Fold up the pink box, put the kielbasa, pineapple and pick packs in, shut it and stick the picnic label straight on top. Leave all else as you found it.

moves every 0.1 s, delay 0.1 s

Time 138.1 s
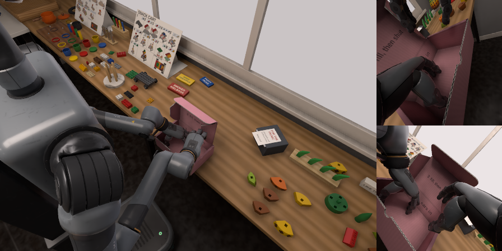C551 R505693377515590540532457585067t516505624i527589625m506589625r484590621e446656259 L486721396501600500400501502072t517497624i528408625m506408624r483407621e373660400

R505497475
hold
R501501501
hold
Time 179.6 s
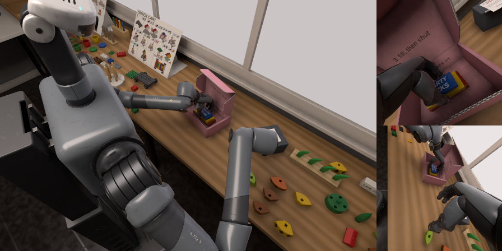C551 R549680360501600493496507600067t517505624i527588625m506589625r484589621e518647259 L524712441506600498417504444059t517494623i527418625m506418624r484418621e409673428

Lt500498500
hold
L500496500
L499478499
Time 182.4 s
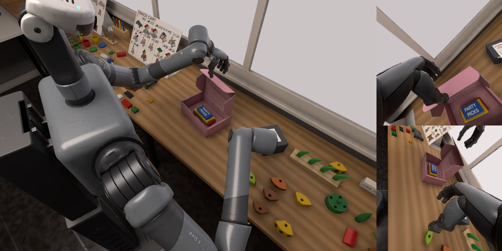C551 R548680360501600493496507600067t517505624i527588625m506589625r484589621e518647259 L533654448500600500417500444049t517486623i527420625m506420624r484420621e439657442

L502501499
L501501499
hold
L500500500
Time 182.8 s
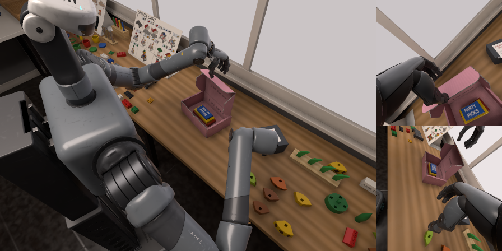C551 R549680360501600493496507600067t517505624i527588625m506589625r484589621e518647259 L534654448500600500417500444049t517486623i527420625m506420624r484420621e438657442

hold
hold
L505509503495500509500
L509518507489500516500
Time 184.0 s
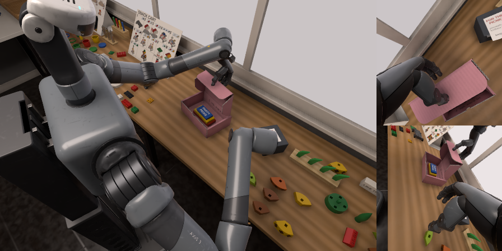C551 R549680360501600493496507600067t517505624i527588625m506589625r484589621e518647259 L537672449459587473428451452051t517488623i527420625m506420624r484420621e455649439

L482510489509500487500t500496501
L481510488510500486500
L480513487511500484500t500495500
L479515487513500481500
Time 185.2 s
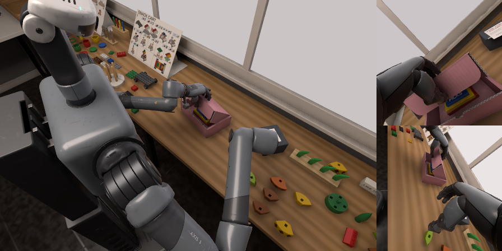C551 R549680360500600493496507600067t517505624i527588625m506589625r484589621e518647259 L517690437529594520422535448049t517486624i526421625m506421625r485422621e398672428

L489521492511500484500i500501500m500501500
L491518492509501487500t500499500
L495510494
L498504497501501498500t500497500i500503500
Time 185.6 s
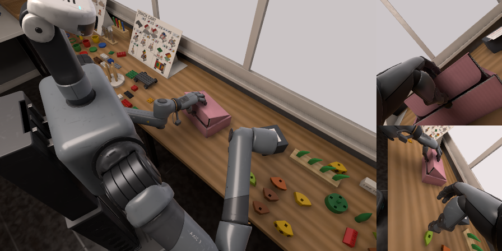C551 R549680360501600493496507600067t517505624i527588625m506589625r484589621e518647259 L514698435547582533432558454052t517488624i527420625m506420625r485422621e385672417

L500500499500501499500t500493499i500505499m500503499
Lt500491499m500504499
hold
Lt501493500i500505500
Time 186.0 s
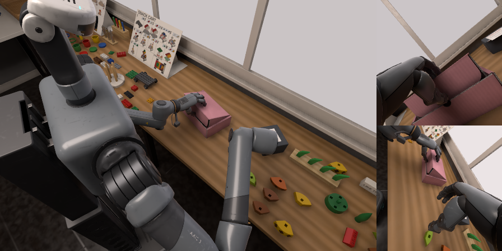C551 R549680360501600493496507600067t517505624i527588625m506589625r484589621e518647259 L514698435549581533433559455049t516486623i527420624m506420625r485422621e384672416

Lt501495500i500504500
Lt501497500m500502500
R501500501501502500500t500501500i500497500m500497500r500497500 L499500500499500501500t501499500i500502500
R504501506505511500500t500506500i499492500m500492500r501491500 L498500500494499508500
R507502513509520499500t500510500i499488500m500488500r501488500 L498500499489499516500t500499500
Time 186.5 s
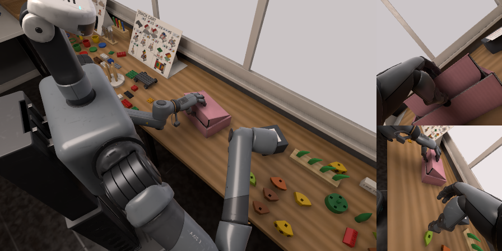C551 R549680360500600494497506600066t517505624i527588625m506588625r484588621e518647259 L513698434548582532432558454049t517486624i527420625m506420625r485422621e384672416

R508502516510524498500t500510500i499488500m500488500r501489500 L498501498486499520500t500499500i500502500
R507503517510525498500t500509500i500495500m500495500r500495500 L498502498486500521500
R507503517510526497500t500498500r500497500 L497504498487500519500i500499500m500501500r500498500
R507503517511526495500t500503499i500497499m500498499r500498500 L497504497488500517500i500499500
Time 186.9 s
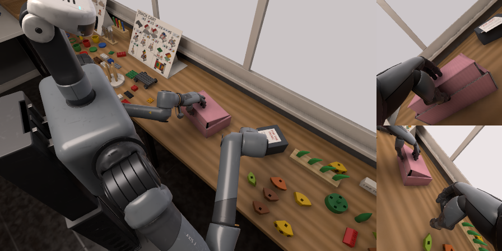C551 R552681367502600507530493595043t517516624i526575625m506575625r485576621e511655260 L512699433524596516421529446049t517486624i526421625m506419625r485423621e391672422

R506502516510525494500t500501500i500498500m500498500 L497504497490500514500m500501499r500498500e519500511
R506503517509525493500i500499500m500499500 L497504498492500512500
R506503518508526492500t501507499i500497500m500498500 L498505499494500509500m500502499
R506503518507526492500t500502500i500499500m500499500 L499505500495500506500m500501500
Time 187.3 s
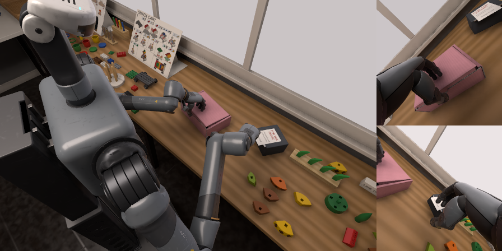C551 R555682374513598518559478578040t517517624i526574624m506574624r485574621e501667268 L510700432504600503417505444050t517486624i527420625m506419625r485421621e400672426

R506503518506525491500i500501500m500499500 L499505500497500504500
R506504519506525490500i500502500m500501500 L499504500498500503500i500502500m500500501
R507504523505524490500i500501500 L500503500
R508503525503521491500
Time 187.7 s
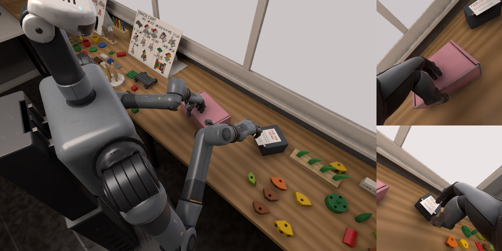C551 R560683382534592518581461543038t517519624i526574625m506573624r485574621e490677285 L509702431495600496417493444050t517486624i527419625m506421624r485421621e402673427

R505502517502512495500 Li500502500
R502501506501504498500
R500500499 Lm500499500
Li500501500
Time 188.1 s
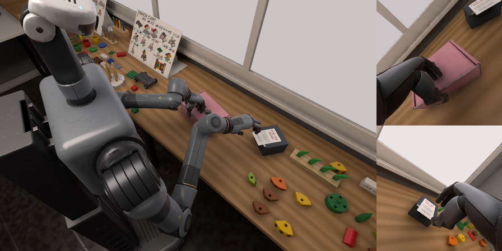C551 R562684389545588513585453525038t517519624i526574625m506574624r485574621e488679296 L509703431494600496417493444049t517486624i527421625m506421625r485421621e403673427

R500502500500500499500t500504500i500498500m500497500r500497500
R502512501502501492500t500506500i500496500m500495500r500495500
R503523502504503484500i500496500
R503529502505503480500t500502500i500499500m500499500
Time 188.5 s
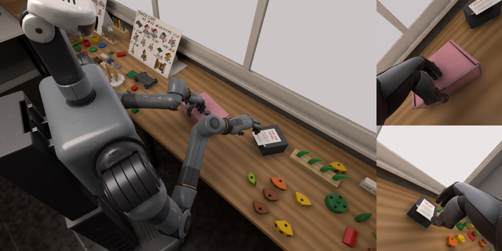C551 R563686389549586514583449523033t517522624i526572625m506572625r485572621e488679295 L509703431494600496417493444049t517486624i526421625m506420625r485421621e402673427

R504530503505502480500t500506499i500497500m500499500
R506530504505502481500t500501500i500499500
R509527505505503481500t500506499i500497500m500498500
R515525506504502485500t500498500i500499500m500499500
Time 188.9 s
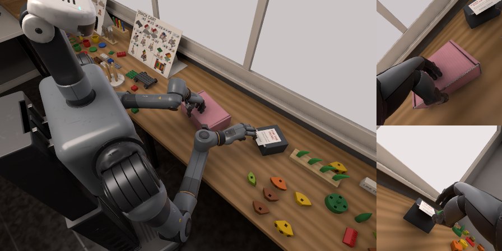C551 R565697390570569516567428516027t517526623i526570625m506570624r485569621e489679293 L509703431494600496417493444049t517486624i526421625m506420625r485421621e402673427

R521521506503501491500
R519512504501500496500i500501500
R514504503500500499500
R511500502 Li500499500
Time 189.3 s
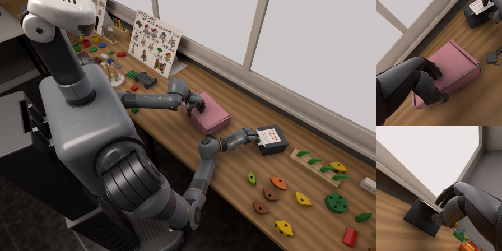C551 R573706392583553516552415511026t517526623i525568624m506569624r485569621e496676300 L509703431494600496417493444049t517486624i526421625m506420625r485421621e402673427

R510499502
R510500502
R510500502
R506500502
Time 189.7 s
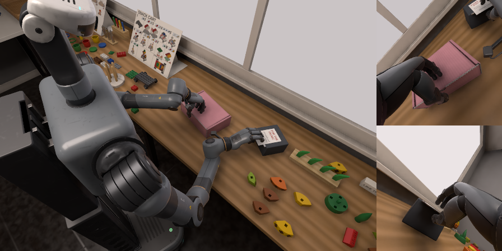C551 R578706393583553516552415511027t517525623i526569625m506569624r485569621e498675302 L509703431494600496417493444049t517486624i526421625m506420625r485421621e402673427

R502500501
hold
Li500499500
Rt500502500i500498500m500497500r500497500 Lt500497500i500502500m500503500r500503500
Rt500504500i500496500m500495500r500495500 Lt500495500i500505500m500505500r500505500
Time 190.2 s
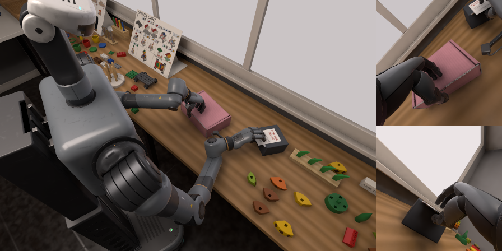C551 R580706394583553517552415511027t517525623i526569625m506569624r485569621e499675303 L509703431494600496417493444049t517486624i526421625m506420625r485421621e402673427

Rt500504500i500496500 Lm500505500
Rt500504500i500496500m500495500r500495500 Lt500495500i500505500m500505500r500505500
Rt500504500i500495500m500495500r500495500 Lt500496500i500505500m500505500r500505500
Rm500495500r500495500 Lt500496500i500505500
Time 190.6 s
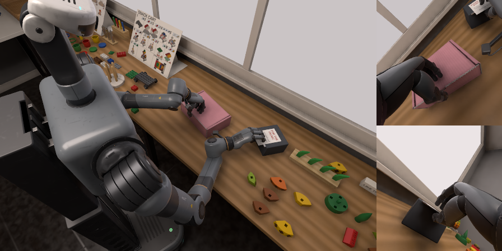C551 R580706394583553516552415511018t517529623i525565625m506564625r486564621e499675303 L509703431494600496417493444039t517481624i526425625m506425625r485426621e403673427

Rt500504500i500495500m500495500r500495500 Lt500498500i500502500m500501500
Rt500504500i500495500m500495500r500495500 Lt500494499i500504499m500502499
Rt500504500i500495500m500495500r500495500 Lt501489498i500506499m500504499
Rt500504500i500495500m500495500r500495500 Lt501487497i499507499m500505499
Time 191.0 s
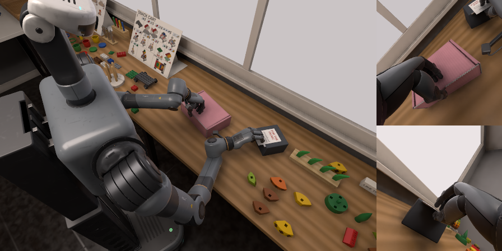C551 R580706394583553516552415511008t517534623i525559625m506557625r486558621e499675303 L509703431494600496417493444032t517477624i526430625m506429625r485429621e403673427

Rt500504500i500495500m500495500r500495500 Lt500503501i500498501m500500501
Rt500501500i500495500m500500499 Lm500498501
Rt500504499i500498499m500498499r500496500 Lt499509502
Rt501509497i500497498m500497498
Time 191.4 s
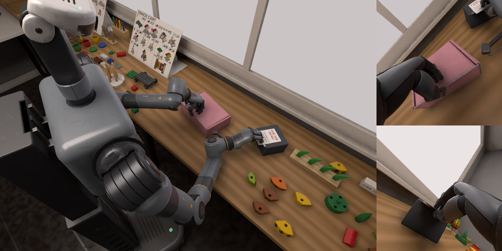C551 R580706394583553517552415511002t517536624i524554625m506554625r487552621e499675303 L509703431494600496417493444025t517473623i525432625m506431625r485429621e403673427

R500498499t502513495i500495497m500496498r500498499 L500498500
R497487499m500496498r500497499 L500488500
R494475498i500494498m500495498r500496498 L501478503500501500500
R493467498t501508497m500495498 L503480514501510499500
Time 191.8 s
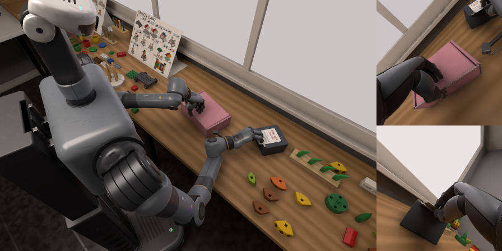C551 R580705394583553516552415511000t517539623i524553624m506554624r487552621e499675302 L509702431494600496417493444030t517477624i526430625m506430625r485429621e403673427

R493466498t501507498i499493498 L505488527501519498500
R492468499 L505492534501524498500
R491468499r500501500e498501493 L504493535501524498500
R490469498 L502493534500524497500
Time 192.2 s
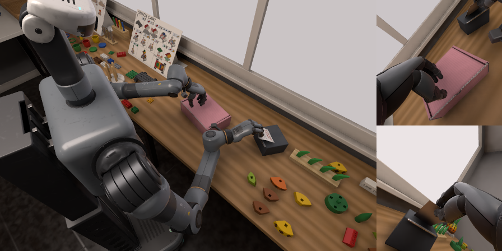C551 R576690393583553517552415511000t517540622i524553624m506552624r487548620e497676297 L511694441495600499406495466030t517477624i526430625m506430625r485430621e402667436

R490471497t501509497 L500494532500524497500
R494482498 L497494531500524497500
R498494500 L494496531500524498500
L492497532500524499500
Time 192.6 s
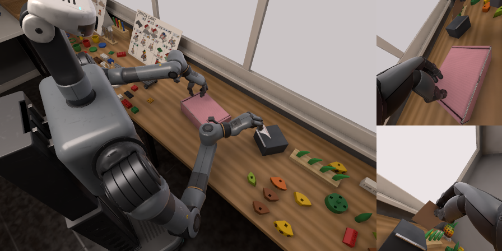C551 R572678392583553517552415511000t517540622i524553624m506552624r487549620e495677295 L511692455499600500400499502030t517477624i526430625m506430625r485430621e399658446

L491497531500524500500
L489498531500524500500
L487498531500524500500
L485499530500524500500
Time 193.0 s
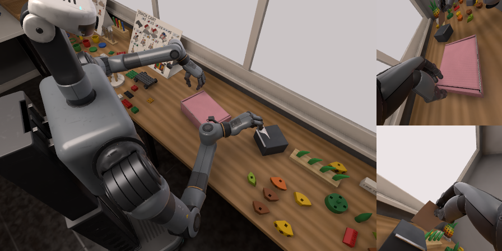C551 R572678392583553517552415511000t517540622i524553624m506552624r487549620e495677295 L507690469500600500408500538030t517477624i526430625m506430625r485430621e401649453

L485499528500523500500
L491499517500515500500
hold
hold
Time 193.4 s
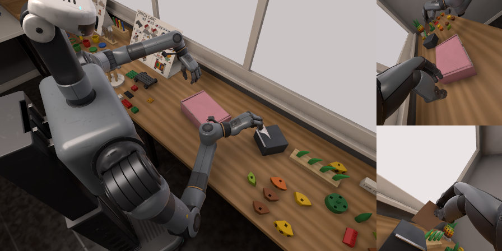C551 R572678393583553517552415511000t517540622i524553624m506552624r487549620e495677295 L502690481501600500424501564030t517477624i526430625m506430625r485430621e407644457

hold
hold
R500500500
L499500500
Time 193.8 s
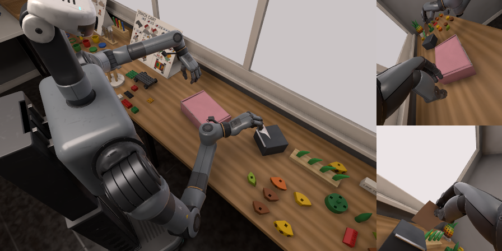C551 R572678392583553517552415511000t517540622i524553624m506552624r487549620e495677295 L502690480500600500424500565030t517477624i526430625m506430625r485430621e407644457

hold
hold
hold
hold
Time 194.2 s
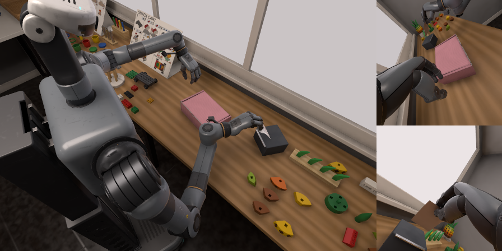C551 R572678392583553517552415511000t517540622i524553624m506552624r487549620e495677295 L502690480500600500424500565030t517477624i526430625m506430625r485430621e407644457

R485499514500497500500
R469499527500494500500
R462498532501493500500
R462498532500492500500e496501513
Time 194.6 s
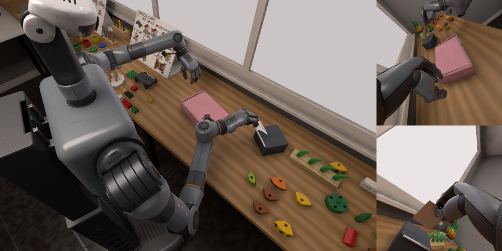C551 R566678398582553520552415513000t517540622i524553624m506552624r487549620e494677298 L502690480500600500424500565030t517477624i526430625m506430625r485430621e407644457

R462498531500492500500e505497513
R463499530500492500500e505497514
R463499529500492500500e498500515
R462498529500492500500e494501515
